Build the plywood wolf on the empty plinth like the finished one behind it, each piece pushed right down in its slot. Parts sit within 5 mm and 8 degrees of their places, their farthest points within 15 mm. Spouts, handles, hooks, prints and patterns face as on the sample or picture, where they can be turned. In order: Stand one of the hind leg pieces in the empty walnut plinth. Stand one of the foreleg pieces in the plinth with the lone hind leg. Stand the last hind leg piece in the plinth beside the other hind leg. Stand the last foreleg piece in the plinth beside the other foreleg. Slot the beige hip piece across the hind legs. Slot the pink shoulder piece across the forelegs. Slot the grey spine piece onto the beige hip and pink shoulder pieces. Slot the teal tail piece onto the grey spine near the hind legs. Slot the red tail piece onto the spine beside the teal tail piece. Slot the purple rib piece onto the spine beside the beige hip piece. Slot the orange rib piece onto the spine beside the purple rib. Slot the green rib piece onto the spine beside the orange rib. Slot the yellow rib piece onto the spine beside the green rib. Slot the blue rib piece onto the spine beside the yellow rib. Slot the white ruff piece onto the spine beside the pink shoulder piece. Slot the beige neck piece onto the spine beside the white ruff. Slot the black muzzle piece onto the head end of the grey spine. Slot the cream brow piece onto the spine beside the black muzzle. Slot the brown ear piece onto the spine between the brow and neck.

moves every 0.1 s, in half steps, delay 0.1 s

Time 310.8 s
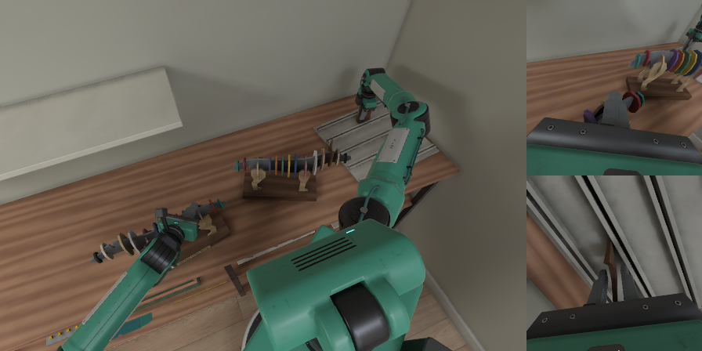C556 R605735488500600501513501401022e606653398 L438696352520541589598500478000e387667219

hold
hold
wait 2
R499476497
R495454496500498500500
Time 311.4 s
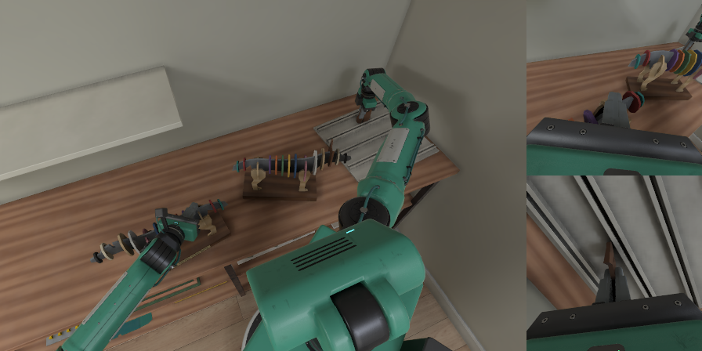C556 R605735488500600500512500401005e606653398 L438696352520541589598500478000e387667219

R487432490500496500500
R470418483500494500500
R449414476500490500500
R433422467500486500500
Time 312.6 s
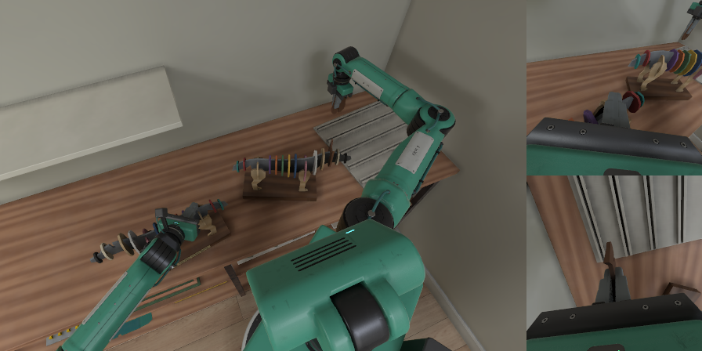C556 R565701470501600501541501409005e617650391 L438696352520541589598500478000e387667220

R407472447497478501500
R411472445497478501500
R409472442498480504500
R409470442498480504500
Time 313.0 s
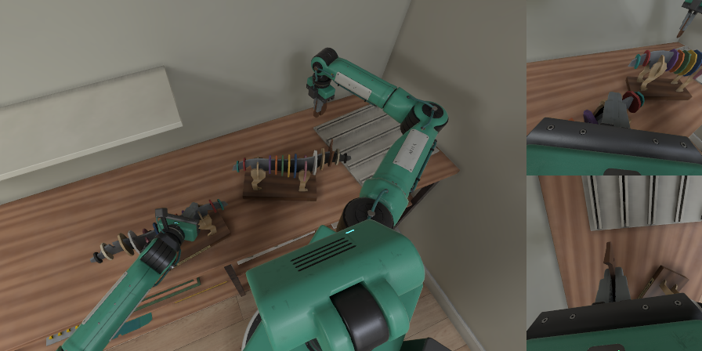C556 R545695458501600501556500417005e612649394 L438696352520541589598500478000e387667220

R412470441497480503500
R413470439497480501500
R416468438497480503500
R416468436497478503500e455490524 Le500500504
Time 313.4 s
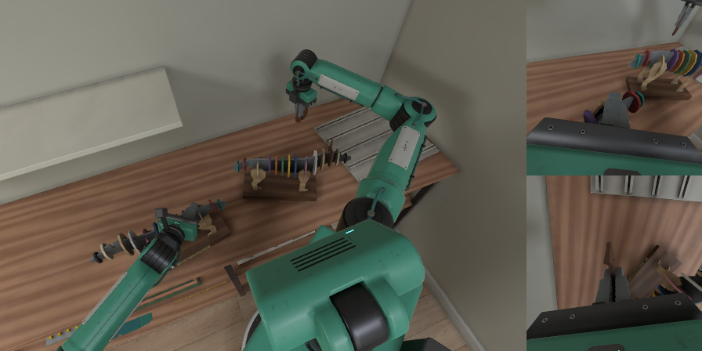C556 R525689446499600500567501426005e605649399 L438696352520541589598500478000e387667220

R417468434497480503500e450486525
R418466432497480503500
R419470431497478503500
R418470432497478503500
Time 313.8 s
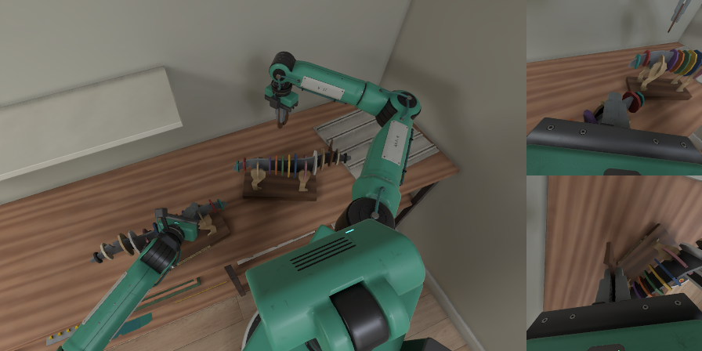C556 R507682432498600497578500438005e595647404 L438696352520541589598500478000e387668220

R419472431497480501500
R419474429499480502500e426482521
R420476427499478502500
R422476428500478500500
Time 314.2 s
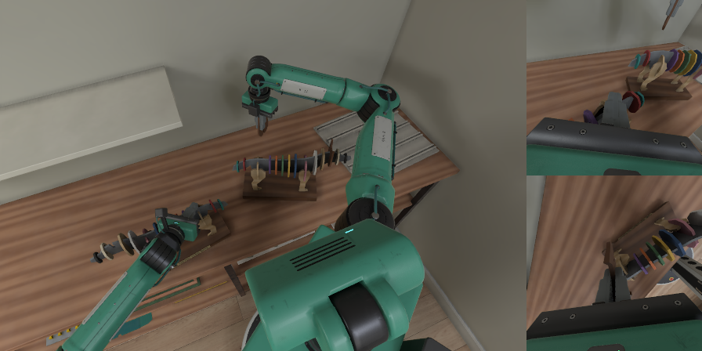C556 R489676417497600496587500451005e580644409 L438696352520541589598500478000e387668220

R421480425500478500500
R422482428502478501500
R423484426502478501500
R424486424503478499500e409480500
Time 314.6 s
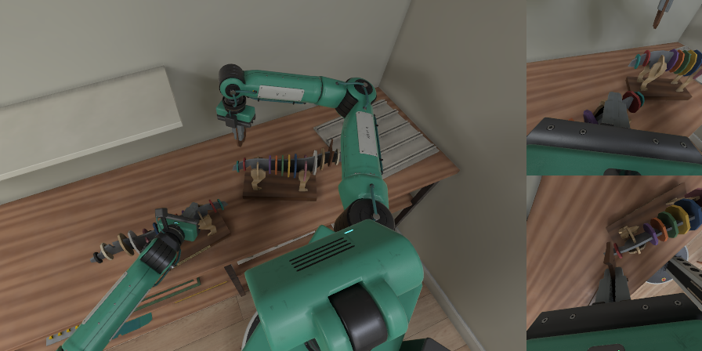C556 R471672401498600496594501467005e562641412 L438696352520541589598500478000e387668220

R424488424503478499500e406478495
R424488424504478500500
R424490424504478500500
R425490425504476500500
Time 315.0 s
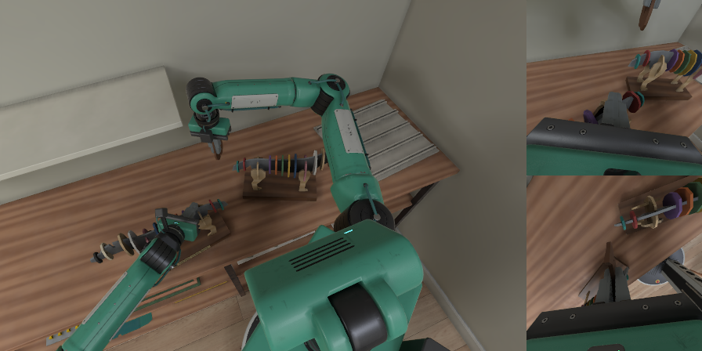C556 R454669385499600498599500483005e542637411 L438696352520541589598500478000e387668220

R424492422506476502500
R424492422506478502500
R426492423504478502500
R428494424504478502500
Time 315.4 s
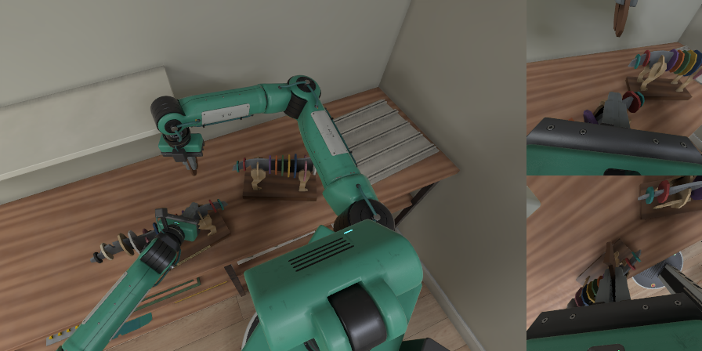C556 R438668368499600502600501501005e520634405 L438696352520541589598500478000e387668220

R427494421504476502500e410484451
R426494419502476501500
R428494419502478501500
R430496420501478503500
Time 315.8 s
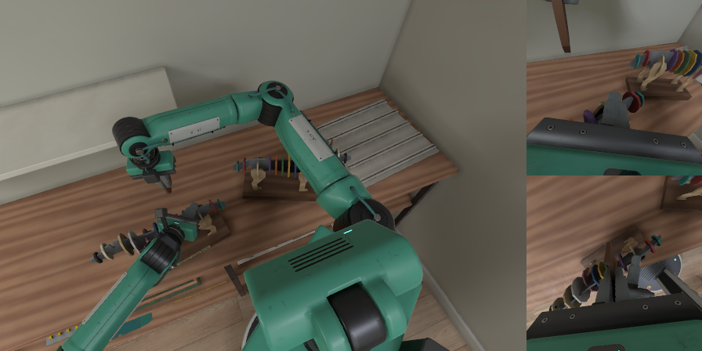C556 R421667351499600504598500518005e501631395 L438696352520541589598500478000e387668220

R429496417499478502500
R430496418497478501500
R433498417497478501500
R433498417497478501500
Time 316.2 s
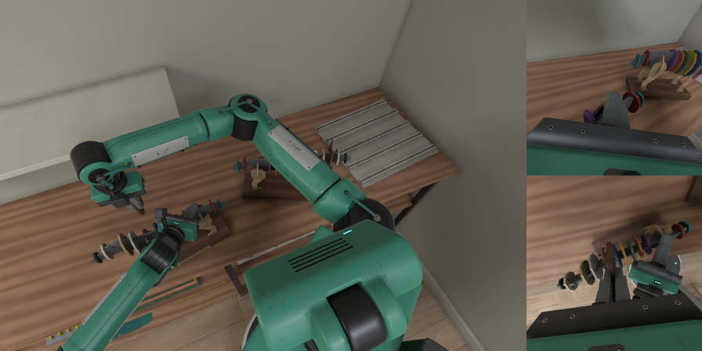C556 R405666333499600503594500534005e484629380 L438696352520541589598500478000e387668220

R436500421496478498500
R442504427496480498500
R458508445497486501500
R475510466499492502500
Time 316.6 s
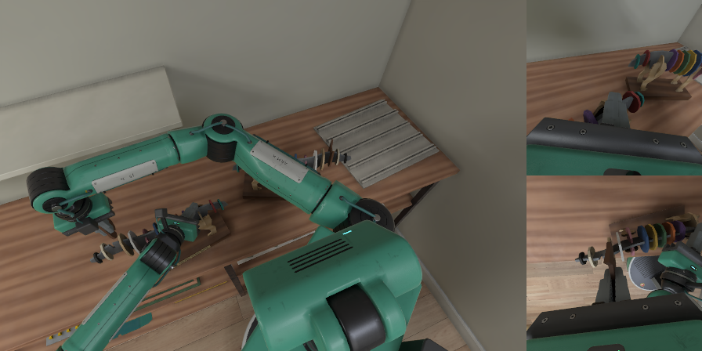C556 R391667316500600500587500549005e470629362 L438696352520541589598500478000e387668220

R491518485499496502500
R499524497
R502518501
R504504502
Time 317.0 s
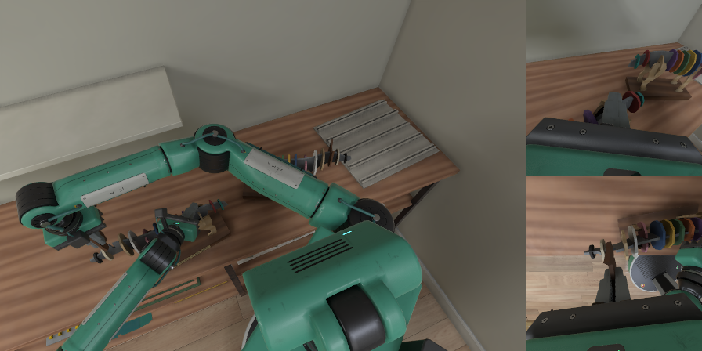C556 R387671311499600500585501553005e467631358 L438696351520541589598500478000e387668220

hold
hold
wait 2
R504500502
R507500503
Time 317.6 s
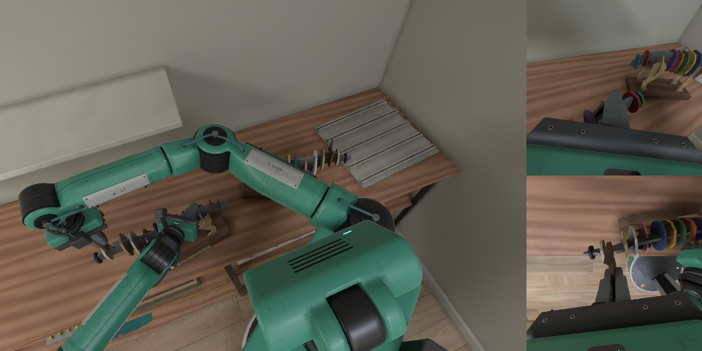C556 R387672311499600500585501553005e467632358 L438696352520541589598500478000e387668220

hold
hold
hold
R501506503
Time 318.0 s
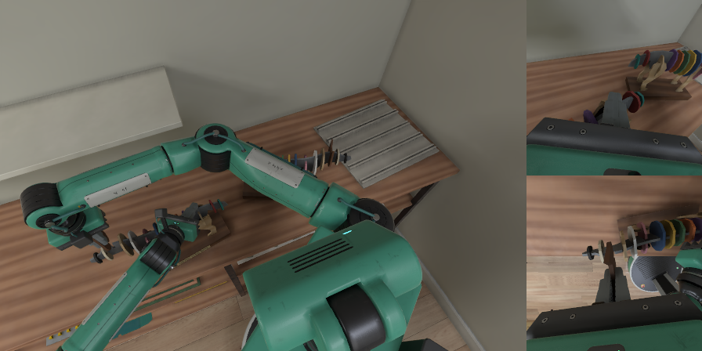C556 R388672311499600500585501553005e467632359 L438696352520541589598500478000e387668220

R503514503
R504518502501500498500
R504520502
R502530501
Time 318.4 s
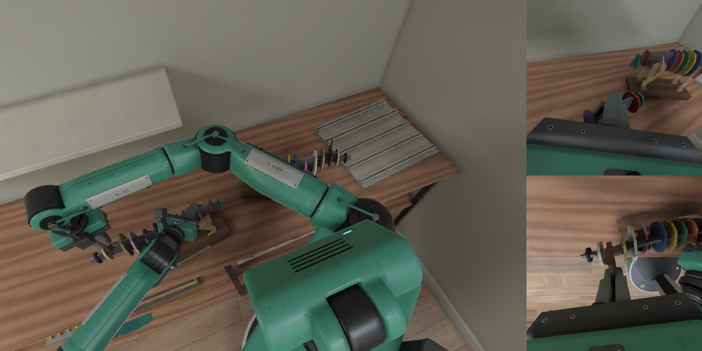C556 R388675311500600500585500553005e467633359 L438696352520541589598500478000e387668220

R504544502
R504552502
R504552502
R504550502
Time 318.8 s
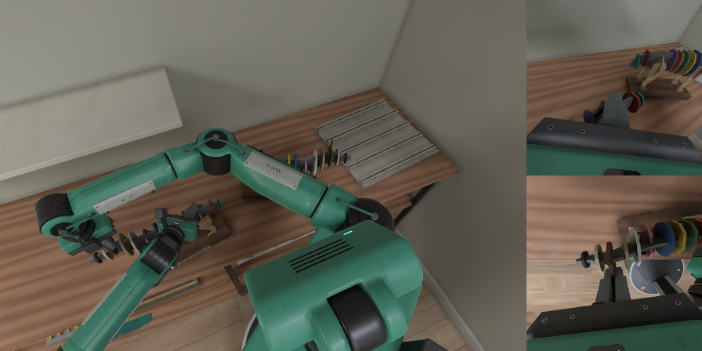C556 R388683311500600501585500553005e467637360 L438696351520541589598500478000e387668220

R504544502
R504530502
hold
hold
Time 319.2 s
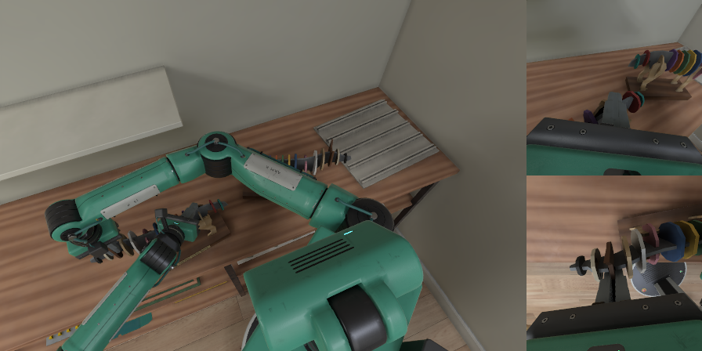C556 R387689311499600501585500553005e467641360 L438696351520541589598500478000e387668220

R504506502
R504502502500500500510
R504500502500500500507 L501502498
R502494501 L501498498
R502476501 L501494498
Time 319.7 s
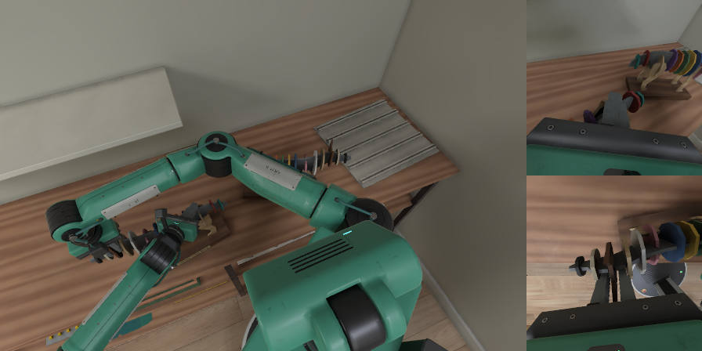C556 R388690312499600501585500553012e467641361 L438696351520541589598500478000e387668220

R503456499 L501488498
R503428499 L503476497
R504406500500500500540 L506464496
R506402501500500500540 L509450489500502500500
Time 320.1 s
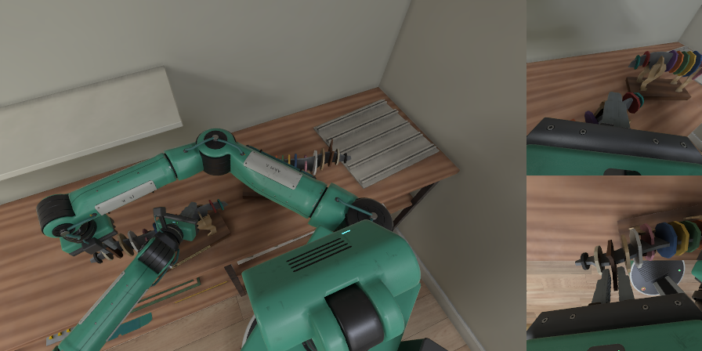C556 R387681312499600501585500553012e467636360 L437694351520542588598500478000e386665220

R508408497498500499540 L514440478500502500540
R508428497499500502530 L518436462500500500540
R505450498499500502500 L520440452500498500540
R504482500 L519450456499498502538
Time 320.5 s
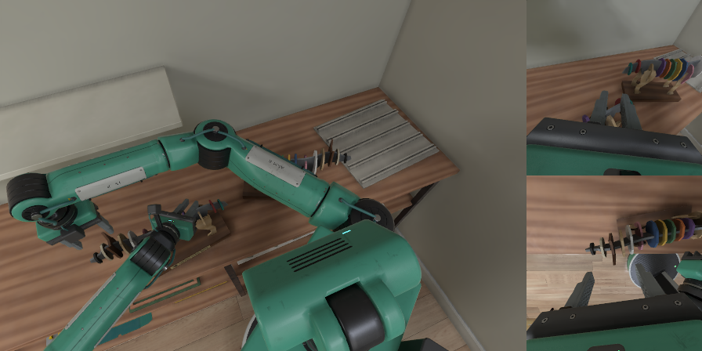C556 R388662311499600500585501553070e468626357 L440682346520542588597499478032e385657216

R504506500 L517464466
R504510502 L513484479500502500500
L507500490
L506504496
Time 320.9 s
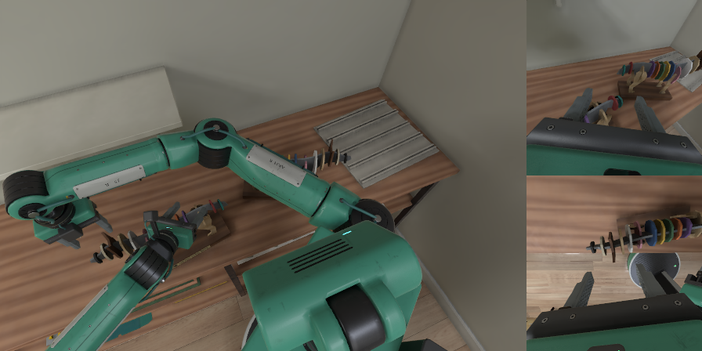C556 R388661311499600500585501553070e468626357 L443674338520542588598500478070e385652211

L505502498
hold
hold
hold
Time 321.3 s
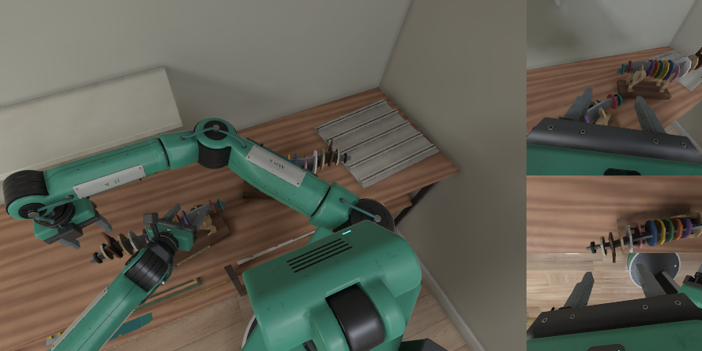C556 R388661311499600500585501553070e468626357 L443675338520542588598500478070e385653210

hold
L506500502
L507500505
hold
L504498502
hold
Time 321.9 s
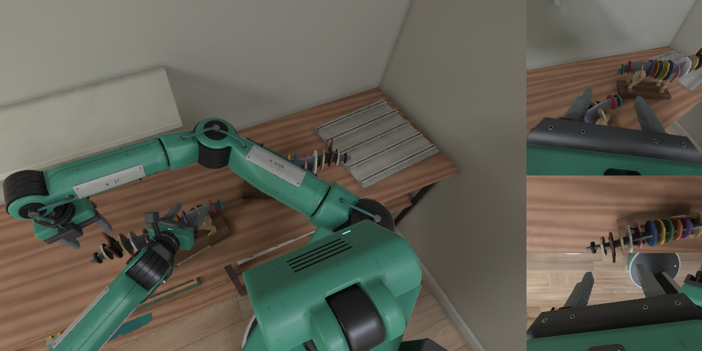C556 R388661311499600500585501553070e468626357 L443675338520542588598500478070e385653211

hold
hold
hold
hold
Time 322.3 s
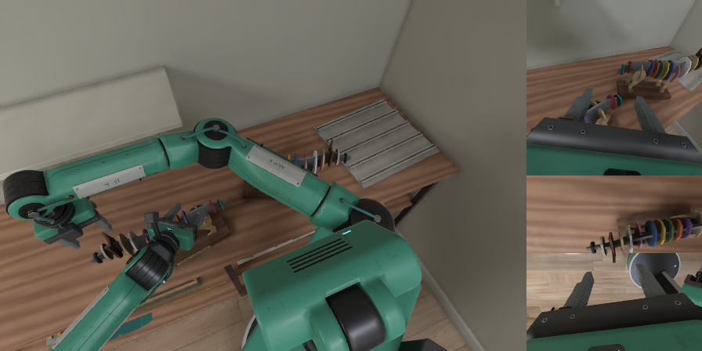C556 R388661311499600500585501553070e468626357 L443675338520542588598500478070e385653211

hold
hold
hold
hold
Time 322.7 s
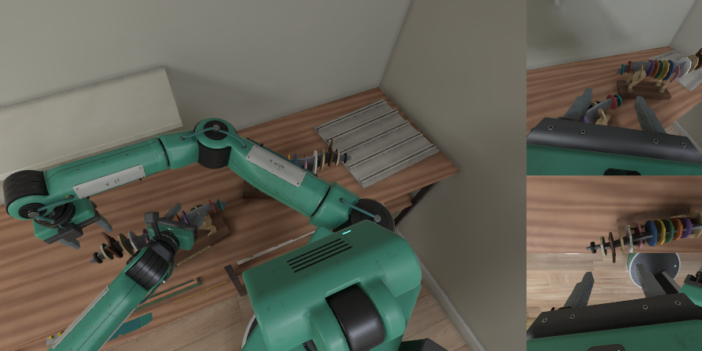C556 R388661311499600500585501553070e468626357 L443675338520542588598500478070e385653211

done
